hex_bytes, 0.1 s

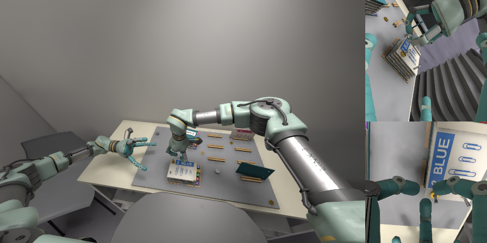R -13 539 344, 0 100 0, -52 0 -85, 21, tips 0 -18 132, 16 9 133, -16 8 132. L -167 497 346, 99 0 -14, 0 -100 0, 142, tips 0 82 146, 70 -40 147, -71 -41 147. Base. Camera 629, 0 67 75, 100 0 0

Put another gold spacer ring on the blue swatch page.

8B572B822807815716D91800800800800800800800800800801801805800800800000800800800800800800800800800800800800
